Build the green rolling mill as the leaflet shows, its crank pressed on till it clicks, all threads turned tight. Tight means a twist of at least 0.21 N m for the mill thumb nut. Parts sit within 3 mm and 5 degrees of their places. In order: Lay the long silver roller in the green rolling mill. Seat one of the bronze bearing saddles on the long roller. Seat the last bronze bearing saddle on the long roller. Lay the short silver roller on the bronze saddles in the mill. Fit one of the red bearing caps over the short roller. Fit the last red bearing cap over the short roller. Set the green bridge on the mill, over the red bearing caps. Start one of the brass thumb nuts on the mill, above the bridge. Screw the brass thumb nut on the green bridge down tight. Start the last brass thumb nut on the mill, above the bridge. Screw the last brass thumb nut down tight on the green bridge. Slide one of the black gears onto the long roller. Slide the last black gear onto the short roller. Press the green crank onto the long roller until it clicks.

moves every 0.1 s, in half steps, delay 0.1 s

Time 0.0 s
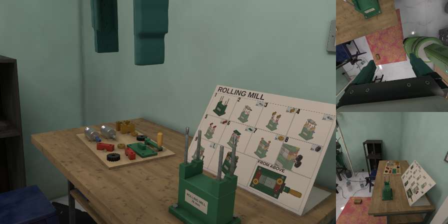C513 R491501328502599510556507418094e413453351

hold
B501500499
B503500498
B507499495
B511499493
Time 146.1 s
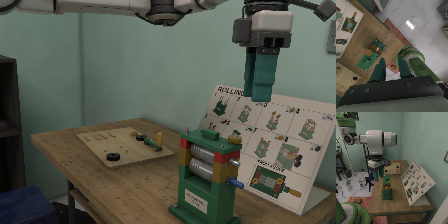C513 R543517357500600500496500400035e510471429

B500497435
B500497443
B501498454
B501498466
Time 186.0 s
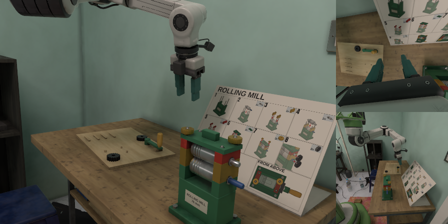C513 R520536470511595530574512434054e444454488

R473526622521466483500
R462528618523468483500
R452534612521468483500
R443540606519470486500
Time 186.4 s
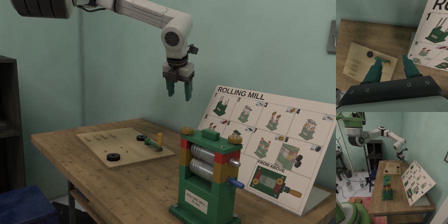C513 R513542499512586549590511459057e431459488

R434548596519472486500
R426554583520474488500e448538495
R421564572518474488500
R419570562516478488500
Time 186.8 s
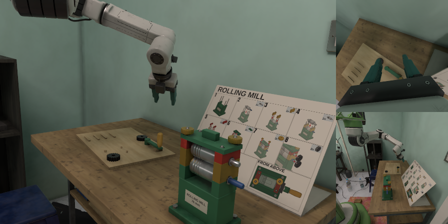C513 R501551517509579561597506477057e422465488

R422582549512482489500
R431590539511484492500
R450592525509490494500
R468584515
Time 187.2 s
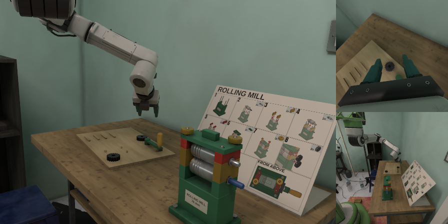C513 R483570529505572569600500493057e411482484

R485564505
R496544501
R500522498
hold
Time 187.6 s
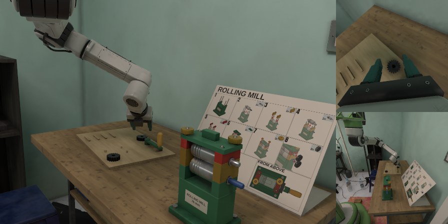C513 R480583530505571570600500493057e411490483

hold
hold
hold
R500496500500492500500
R500494500500484500500
